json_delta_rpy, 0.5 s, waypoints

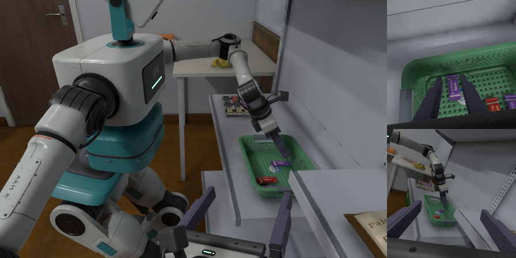R 400 -338 250, 30 95 -7, 92 -27 27, 128. L 550 109 66, 53 9 -85, 16 -99 0, 38. Base. Camera 364 -694 589, -14 86 -50, 99 16 -1

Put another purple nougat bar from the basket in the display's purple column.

{"right": {"position": {"x": -0.2, "y": -0.1, "z": 0.1}, "rotation": {"roll": 0.0, "pitch": 0.0, "yaw": -0.1}}, "left": {"position": {"x": 0.2, "y": -0.7, "z": -43.5}, "rotation": {"roll": -0.1, "pitch": -0.2, "yaw": 0.4}}}
